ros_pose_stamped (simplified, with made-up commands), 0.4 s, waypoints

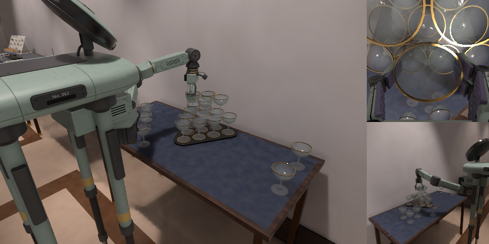R 802 149 224, 0 1 -100, -87 -49 0, 87. Base. Camera -186 -748 714, 64 63 -44, 69 -72 -3
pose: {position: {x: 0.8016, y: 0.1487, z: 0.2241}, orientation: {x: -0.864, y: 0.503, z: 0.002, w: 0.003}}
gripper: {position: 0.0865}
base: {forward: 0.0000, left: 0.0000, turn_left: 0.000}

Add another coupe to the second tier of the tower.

pose: {position: {x: 0.8026, y: 0.1480, z: 0.2110}, orientation: {x: -0.864, y: 0.503, z: 0.001, w: 0.002}}
gripper: {position: 0.1057}
